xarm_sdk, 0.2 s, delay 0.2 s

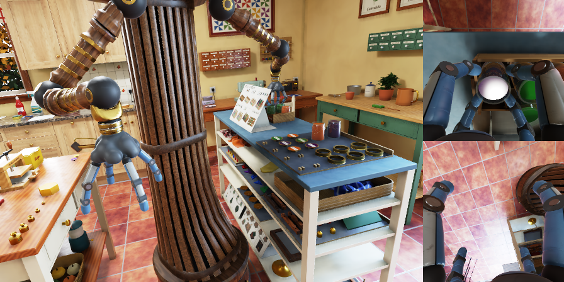R 376 -506 155, 0 0 -100, 0 100 0, 195, tips 0 -110 179, 109 0 179, 0 109 179, -109 0 179. L -80 943 91, 0 0 -100, 96 28 0, 73, tips 0 47 178, 47 0 179, 0 -46 178, -46 0 178. Base. Camera 1030 -733 505, -71 62 -33, 68 73 -9
right.set_servo_cartesian([375.6, -505.8, 155.1, -180.0, -0.1, -180.0])
right.set_gripper_position(850)
right.move_thumb(0.0, -109.6, 178.9)
right.move_index(109.4, 0.0, 179.0)
right.move_middle(0.0, 109.4, 179.0)
right.move_ring(-109.4, 0.0, 179.0)
left.set_servo_cartesian([-80.3, 942.8, 91.4, -179.9, -0.1, 106.1])
left.set_gripper_position(320)
left.move_thumb(0.0, 46.8, 178.5)
left.move_index(46.6, 0.0, 179.0)
left.move_middle(0.0, -46.2, 178.5)
left.move_ring(-46.3, -0.4, 178.5)
base.move(0.0, 0.0, 0.0)

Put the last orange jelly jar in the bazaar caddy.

right.set_servo_cartesian([375.3, -505.9, 155.2, -180.0, -0.1, -180.0])
left.set_servo_cartesian([-70.9, 935.6, 130.1, -179.9, -0.1, 106.1])
left.set_gripper_position(324)
left.move_thumb(0.0, 46.9, 178.5)
left.move_index(46.8, 0.0, 178.9)
left.move_middle(0.0, -46.4, 178.4)
left.move_ring(-46.5, -0.4, 178.5)
base.move(0.1, -0.1, 0.0)
